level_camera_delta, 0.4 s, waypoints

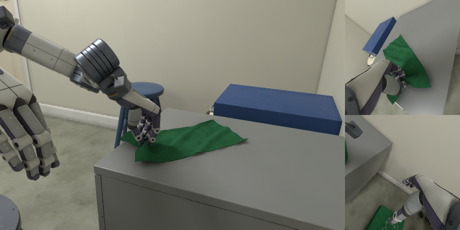R -210 195 344, 0 100 0, 92 0 -38, 96, tips 15 -12 123, 21 106 124, 4 106 125, -13 107 122, -28 104 102. L -64 316 623, -5 100 -2, -88 -5 -48, 0, tips 16 -44 121, 22 -57 124, 4 -55 123, -12 -54 122, -28 -56 109. Camera 942, 1 37 93, 100 -2 0

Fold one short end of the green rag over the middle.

R500500500 L542462524488500522500t502488495i499509497m500502499r500500500l500500500
